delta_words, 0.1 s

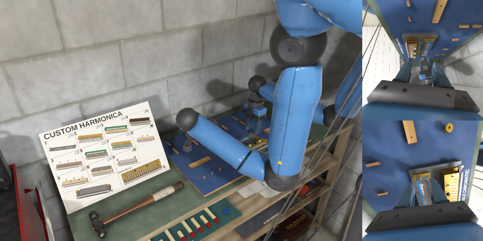R 298 682 1046, 0 100 0, 53 0 -85, 43. L 111 588 859, 50 68 53, -51 -26 82, 50. Base. Camera 757, -2 51 86, 100 5 0

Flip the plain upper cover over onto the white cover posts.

R down 9 L right 0 B500500500
